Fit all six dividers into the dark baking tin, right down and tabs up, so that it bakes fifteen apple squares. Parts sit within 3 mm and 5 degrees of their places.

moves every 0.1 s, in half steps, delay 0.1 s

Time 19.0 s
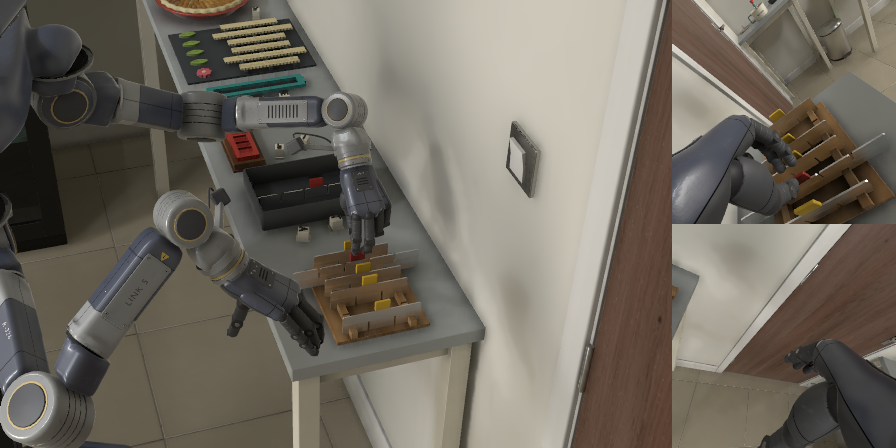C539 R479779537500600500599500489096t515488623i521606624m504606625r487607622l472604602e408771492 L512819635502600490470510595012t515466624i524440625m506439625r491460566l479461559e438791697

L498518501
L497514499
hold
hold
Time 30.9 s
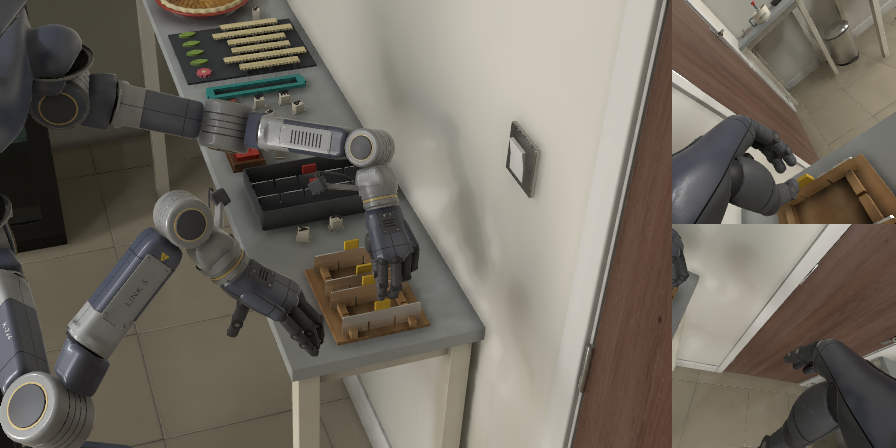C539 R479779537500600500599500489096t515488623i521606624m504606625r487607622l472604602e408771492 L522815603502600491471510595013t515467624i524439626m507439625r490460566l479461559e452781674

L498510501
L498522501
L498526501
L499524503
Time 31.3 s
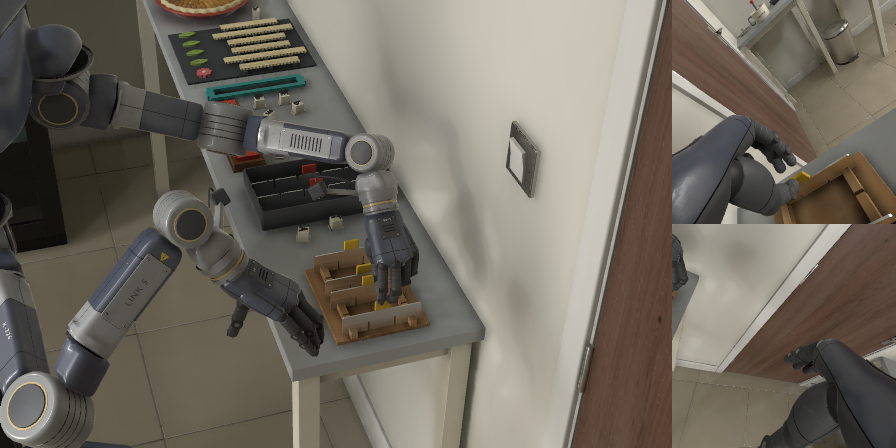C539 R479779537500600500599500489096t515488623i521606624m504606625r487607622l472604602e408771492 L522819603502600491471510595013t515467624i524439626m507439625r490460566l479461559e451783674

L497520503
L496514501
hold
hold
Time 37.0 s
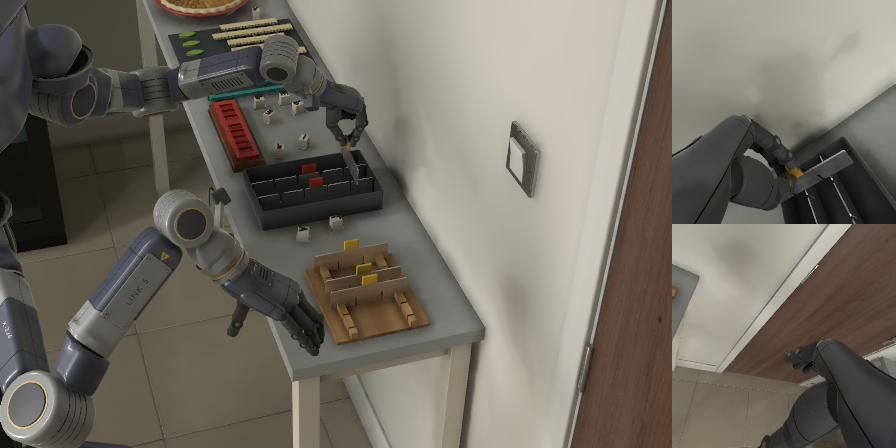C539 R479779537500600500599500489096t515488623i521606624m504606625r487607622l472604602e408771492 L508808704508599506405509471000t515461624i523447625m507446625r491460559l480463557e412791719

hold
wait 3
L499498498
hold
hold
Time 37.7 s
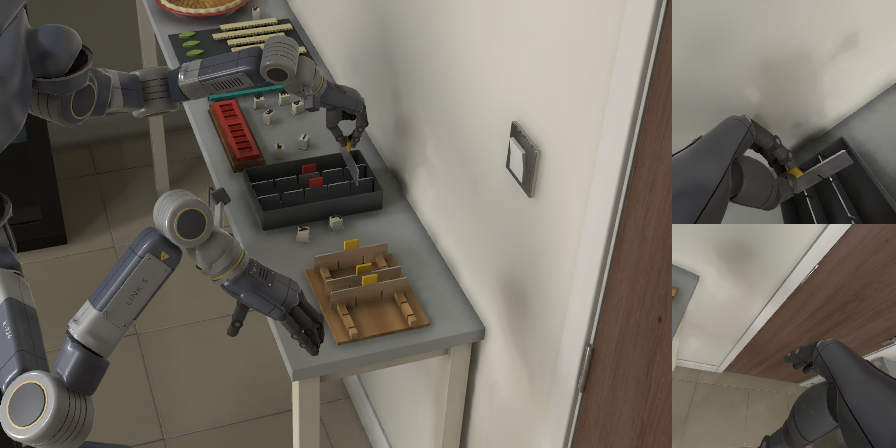C539 R479779537500600500599500489096t515488623i521606624m504606625r487607622l472604602e408771492 L508808703508599506405509471000t515461624i523447625m507446625r491460559l480463557e412791719

hold
L500508496503498501500
L502520493506496504500
L500522496505498502500
L499516498
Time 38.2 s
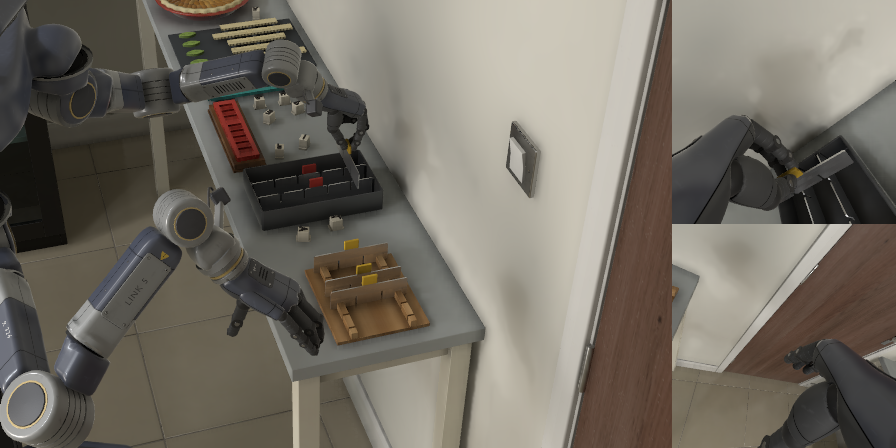C539 R479779537500600500599500489096t515488623i521606624m504606625r487607622l472604602e408771492 L509811702506599509405508469000t515461624i523447625m507446625r491460559l480463557e413792718

L499514498
L499514496
L497514499497500499500
L497516503493500498500
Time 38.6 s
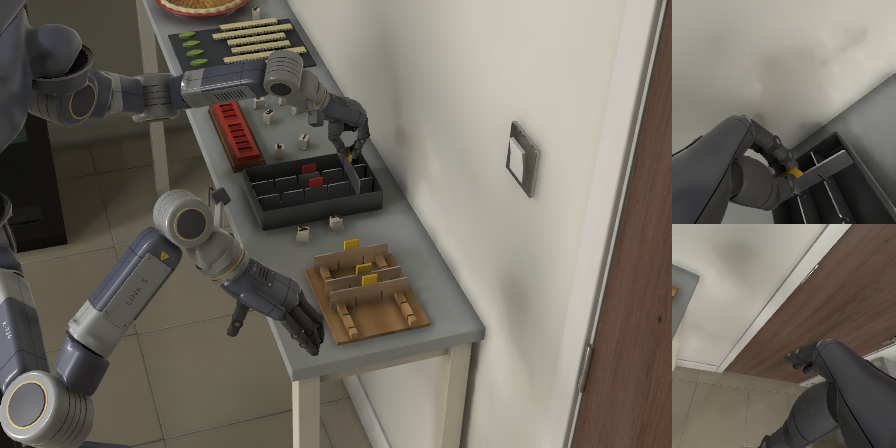C539 R479779537500600500599500489096t515488623i521606624m504606625r487607622l472604602e408771492 L509815702506599509405509469000t515461624i523447625m507446625r491460559l480463557e412795717

L496520506490500497500
L497524508490500495500e480516499
L496528506490500497500
L496528501493500498500
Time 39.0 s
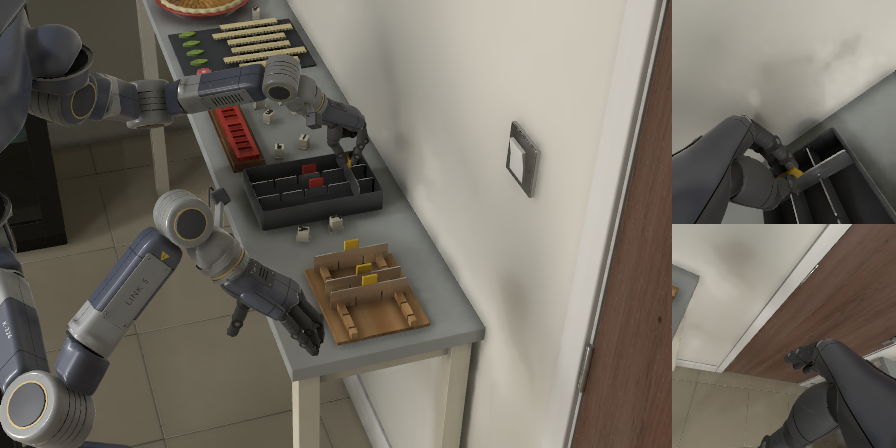C539 R479779537500600500599500489096t515488623i521606624m504606625r487607622l472604602e409771492 L509820703508600502405509469000t515461624i523447625m507446625r491460559l480463557e408798716

L498520501
L498514501
hold
L496502500
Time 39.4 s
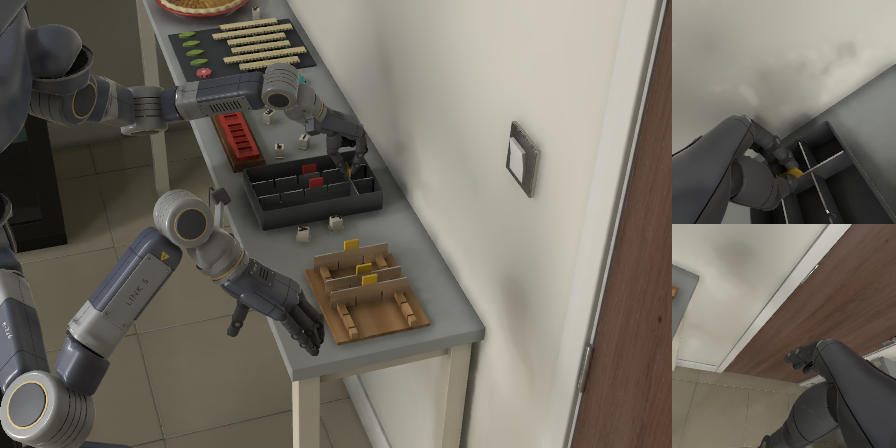C539 R479779537500600500599500489096t515488623i521606624m504606625r487607622l472604602e409771492 L509824703509600500405509469000t515461624i523447625m507446625r491460559l480463557e407800715

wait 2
Lt502484494i498508497m499507496l500501501
Lt501495498i499503499m500503499
Lt500501500i500499500m500499500l500499500
Lt500502500i500498500m500498500l500499499
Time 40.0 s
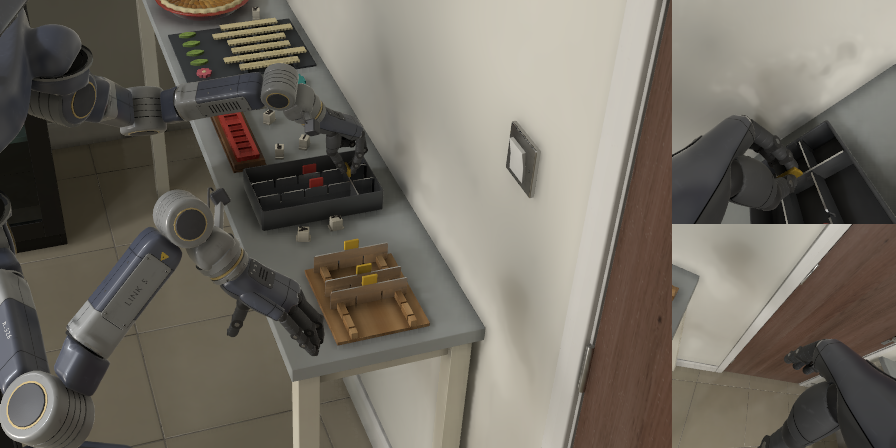C539 R479779537500600500599500489096t515488623i521606624m504606625r487607622l472604602e409771492 L509824703509600500405509469001t515462624i523447626m507446625r491460559l480464558e407800715

L498502501t500503500i500497500m500497500
Lt500503500i500496500m500496500l501500500
Lt500503500
Lt500501500i500496500m500497500r500500502l500499501
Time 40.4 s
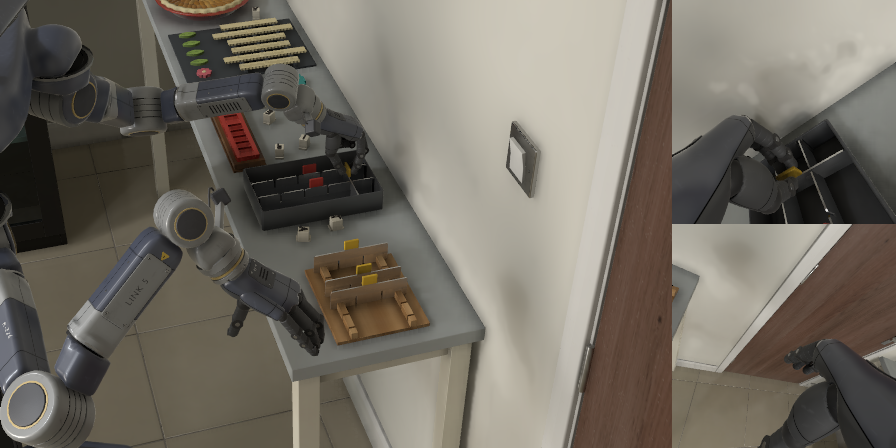C539 R479779537500600500599500489096t515488623i521606624m504606625r487607622l472604602e409771492 L509825704509600500405508469008t515466624i523443626m507442625r491460559l480463557e407800715

L497494499l499498502
L497474499t500500501r499499504
L500450494500504500500r499500504
L501440470500516500500r500500504l500499501
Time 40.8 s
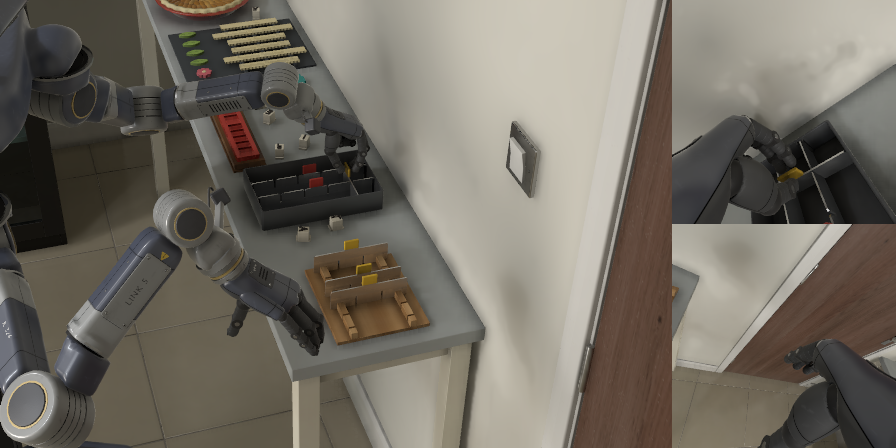C539 R479779537500600500599500489096t515488623i521606624m504606625r487607622l472604602e409771492 L509821703509600500405509469012t515466624i523440626m507440625r490459562l479462559e408798716

L503446441500532500500r500500502e525468510
L506468416500544500500r500500502e525476503
L508488403501552497500e526488494
L506498399501554497500
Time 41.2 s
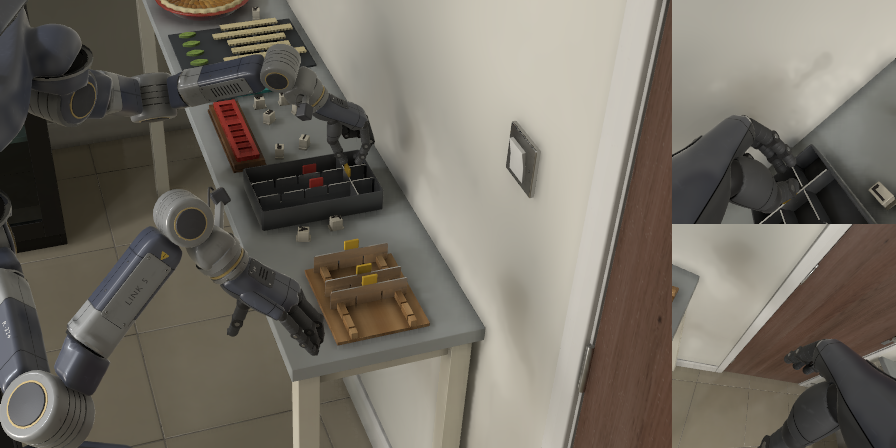C539 R479779537500600500599500489096t515488623i521606624m504606625r487607622l472604602e408771492 L510812686509600498400509501012t515466625i523439626m507440625r490460566l478461559e414793717

L507500401500554500500
L507500401500556500500
L507498401499556498500
L507498401499554498500e548484473
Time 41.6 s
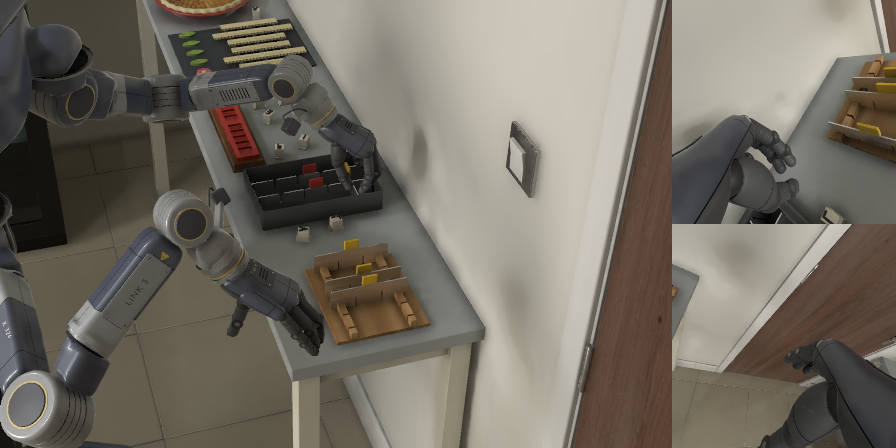C539 R479779537500600500599500489096t515488623i521606624m504606625r487607622l472604602e409771492 L512812663508600495410509543012t515466625i523439626m507440625r490460566l478461560e422792713

L509500400499554498500e552480469
L507500401499554498500
L507498401499554498500
L507500401502554499500
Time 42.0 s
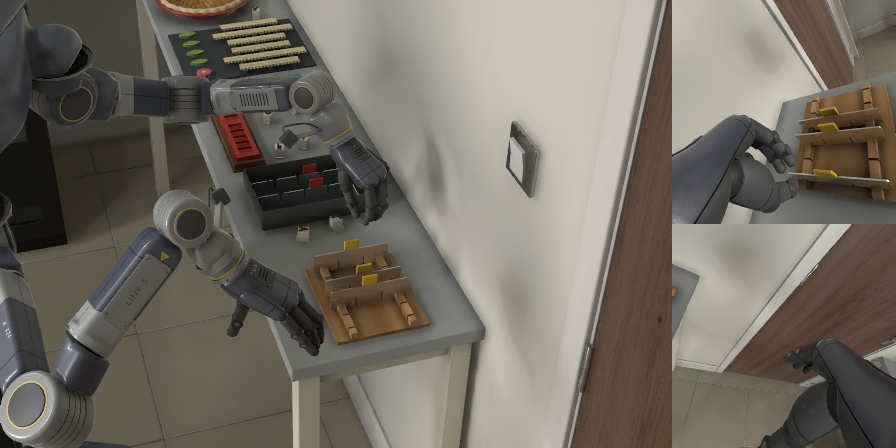C539 R479779537500600500599500489096t515488623i521606624m504606625r487607622l472604602e408771492 L514812644506599492431510572012t515466625i523439626m507440625r490460566l478461560e434788704

L508500403501552497500
L506502416499546498500
L505506434499536498500e539480446
L501514459500522500500
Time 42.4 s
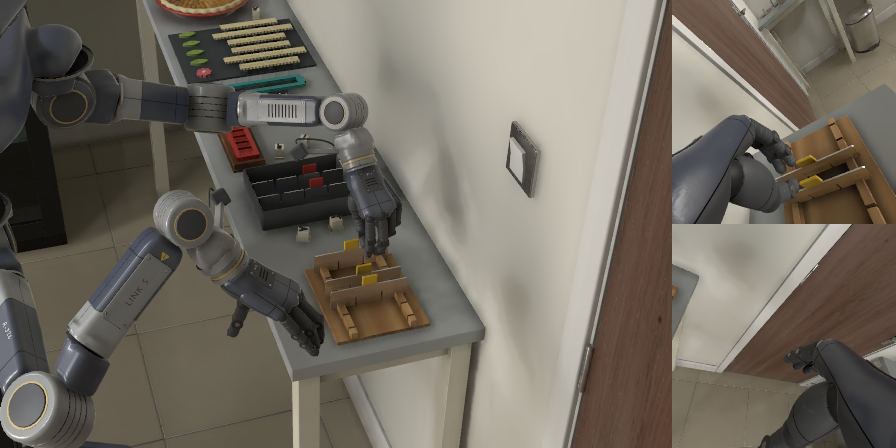C539 R479779537500600500599500489096t515488623i521606624m504606625r487607622l472604602e408771492 L517813623503600491463510592012t515466625i523439626m507440625r490460566l478461560e445783691

L498518484500510500500
L497512497499504498500
L498502501
hold
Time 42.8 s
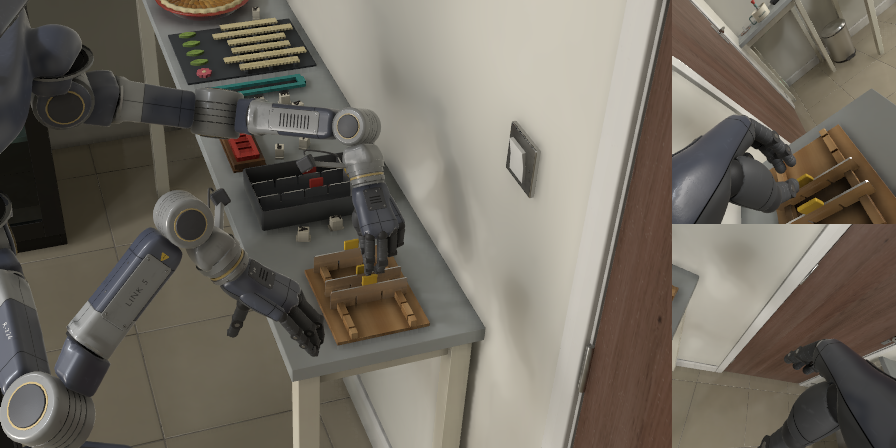C539 R479779537500600500599500489096t515488623i521606624m504606625r487607622l472604602e408771492 L517816619503600491471510595012t515466625i523439626m507440625r490460566l478461560e446784688

hold
hold
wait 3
L497510503
L497522503
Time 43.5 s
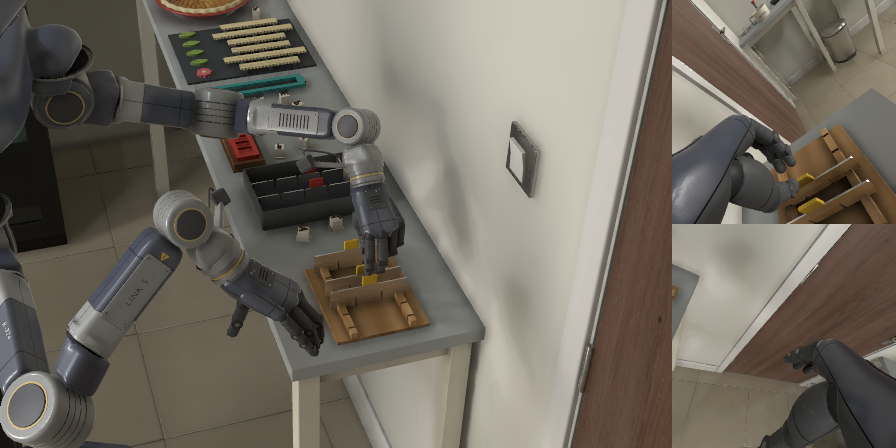C539 R479779537500600500599500489096t515488623i521606624m504606625r487607622l472604602e408771492 L517816619503600491470510595012t515466625i523439626m507440625r490460566l478461560e446784689

L498526501
L498524501
L498518501
L498512501500500500500
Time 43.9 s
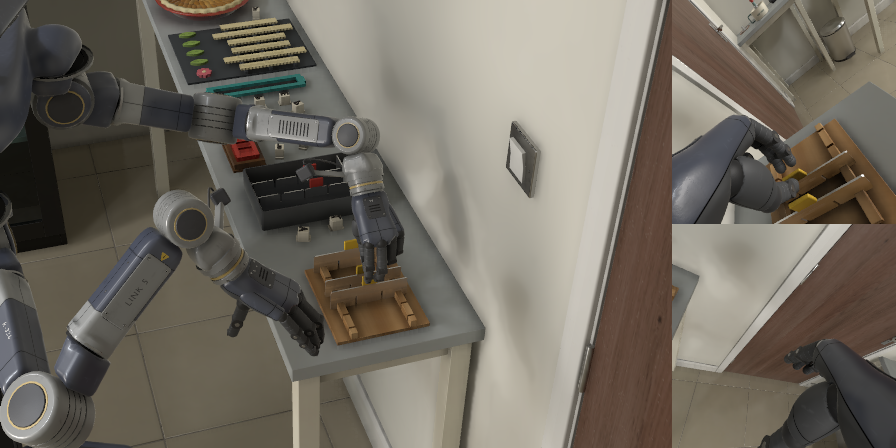C539 R479779537500600500599500489096t515488623i521606624m504606625r487607622l472604602e408771492 L517821619503600491470510595012t515466625i523439626m507440625r490460566l478461560e445787688

L498506501
hold
hold
Lt500494500i501505500m500503501
Lm500504501
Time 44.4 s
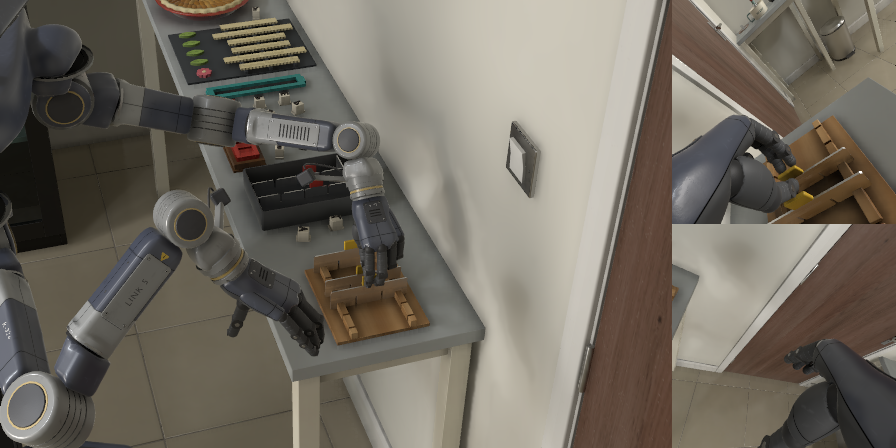C539 R479779537500600500599500489096t515488623i521606624m504606625r487607622l472604602e408771492 L517823619503600491470510595010t515465625i524440626m507440625r490460566l478461560e445787688

Lt500494500i500506500m500505500
Lt500494500i500506500m500506500
Lt501497499i500502499m500504499
Lt501488496i499505498m499504498r500500499l500500499
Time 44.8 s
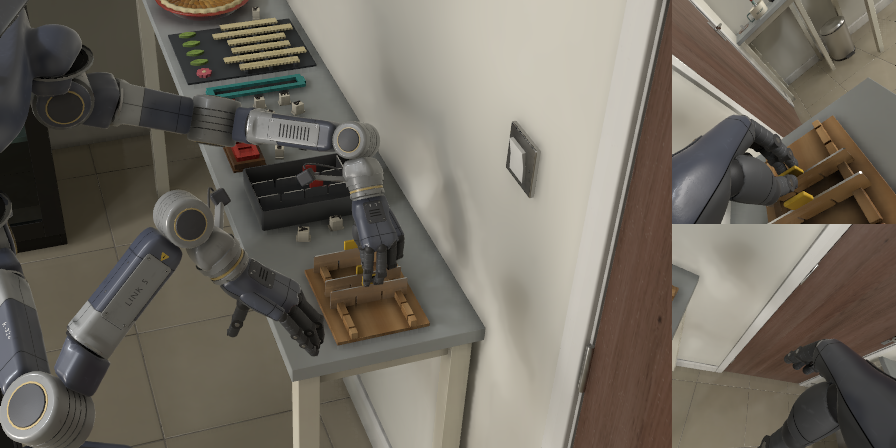C539 R479779537500600500599500489096t515488623i521606624m504606625r487607622l472604602e408771492 L517823619503600491470510595002t514462626i525445627m507445626r490460566l478461560e445787688

Lt502479491i497508496m499507495r500500497l501500497
Lt503474489i497511495m499510494
Li497512495m499511494r500500497l501499497
Lt503477490r500500497l501500498
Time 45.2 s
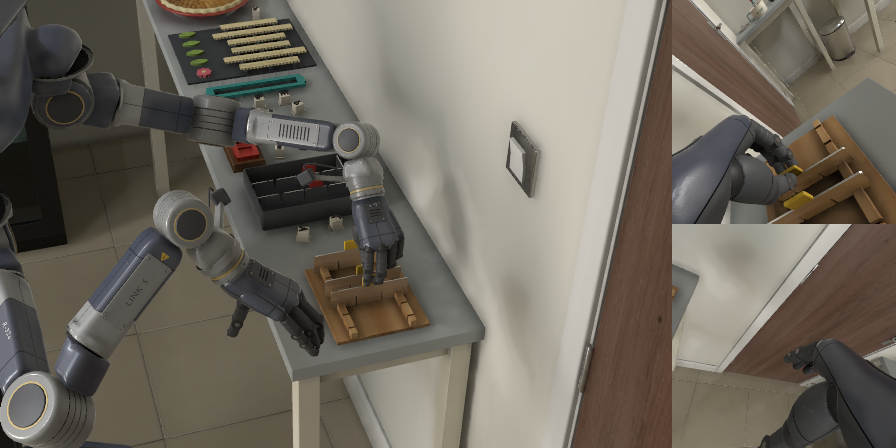C539 R479779537500600500599500489096t515488623i521606624m504606625r487607622l472604602e408771492 L517823619503600491470510595000t514459624i524445626m507445625r490460563l479460556e445787688

Lr500500497l500500498
Lr500500497l500500498
hold
Lr500499498l502501501
hold
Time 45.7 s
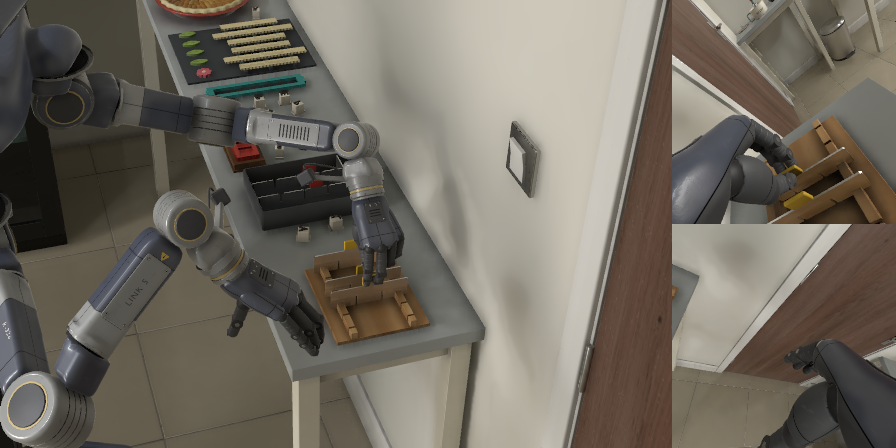C539 R479779537500600500599500489096t515488623i521606624m504606625r487607622l472604602e408771492 L517823619503600491470510595000t514459624i524445626m507445625r490459559l480463557e445787688

hold
Ll501501502
hold
Ll501502502
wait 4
L496474501
L496444501
L498418501e517458504
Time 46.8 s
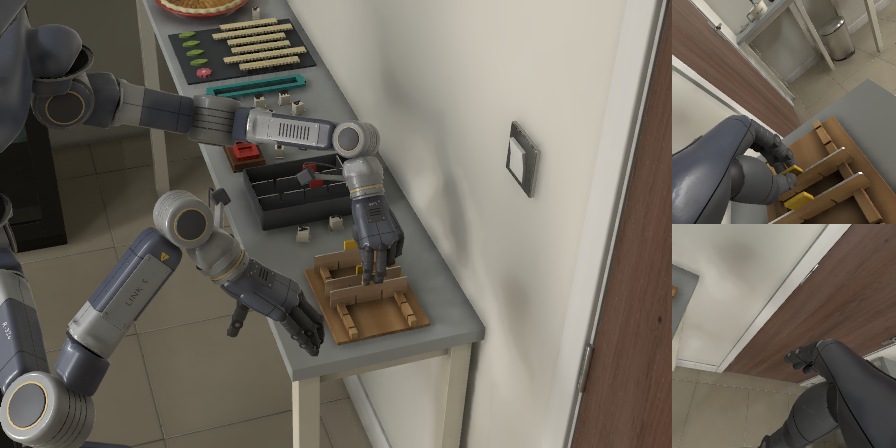C539 R479779537500600500599500489096t515488623i521606624m504606625r487607622l472604602e408771492 L517817619503600491470510595000t514459624i524445626m507444625r490459559l480463557e446785688

L496404506500498500500e516450509
L491414531500484500500e499464530
L484436560500466500500e478482555
L478468581500454500500
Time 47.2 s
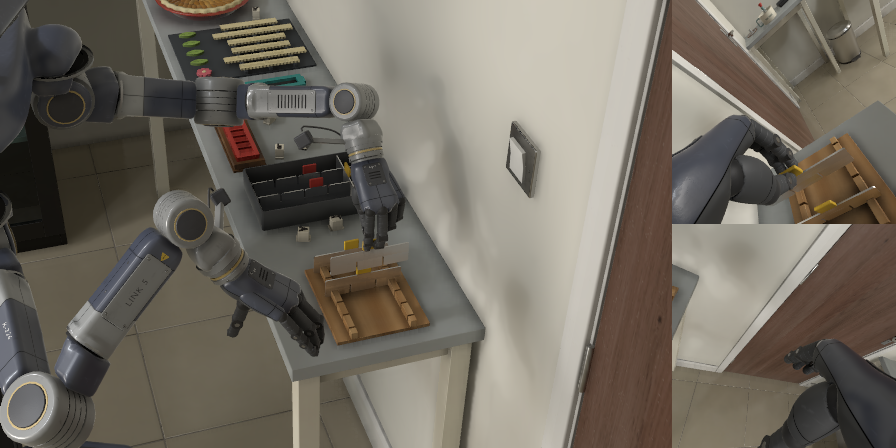C539 R479779536500600500599500489096t515488623i521606624m504606625r487607622l472604602e408771492 L516801624504600491462510592000t514459624i524445626m507444625r490459559l480463557e445778696

L474494594502448499500
L473504598502446499500
L473504598500446500500
L475506595501446502500e440514551
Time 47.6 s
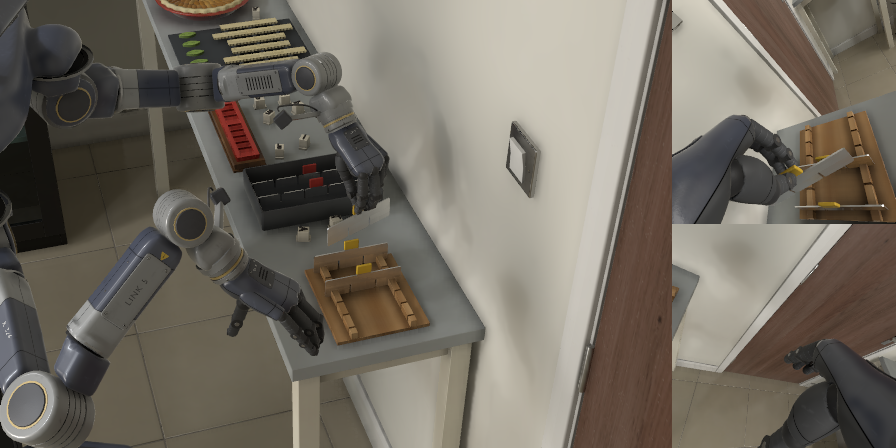C539 R479779537500600500599500489096t515488623i521606624m504606625r487607622l472604602e408771492 L511799645508600494429510570000t514459624i524445626m507444625r490459559l480463557e431783711

L475506595503446501500e444508543
L475504595502446499500e445510536
L475506595502446499500
L475506595503446501500
